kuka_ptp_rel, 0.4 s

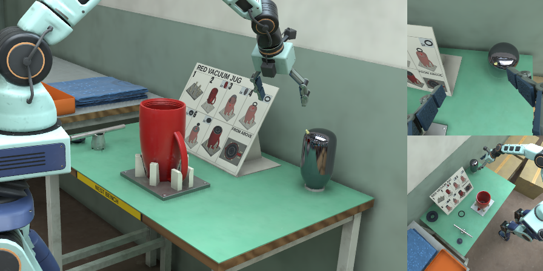R joints -1 42 -2 84 40 30 113, 733 80 999, 48 30 -83, 57 -82 4, 114. Torso joints 387. Base. Camera -155 -1174 1391, 44 84 -32, 89 -45 5

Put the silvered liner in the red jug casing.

PTP_REL {A1 -0.14, A2 10.39, A3 -3.18, A4 -12.55, A5 4.02, A6 -4.11, A7 8.49}
